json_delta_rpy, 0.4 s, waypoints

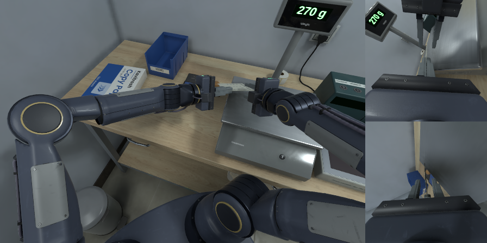R 352 -435 179, 83 -20 -53, -49 22 -85, 30. L 388 -374 175, -6 -98 -21, -48 22 -85, 0. Camera 38 -33 607, 54 -25 -80, -42 -91 0

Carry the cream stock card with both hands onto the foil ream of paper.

{"right": {"position": {"x": 0.6, "y": 0.1, "z": -0.1}, "grip": 0.00}, "left": {"position": {"x": 0.1, "y": 0.0, "z": -1.1}, "rotation": {"roll": 0.5, "pitch": 0.2, "yaw": 0.1}}}
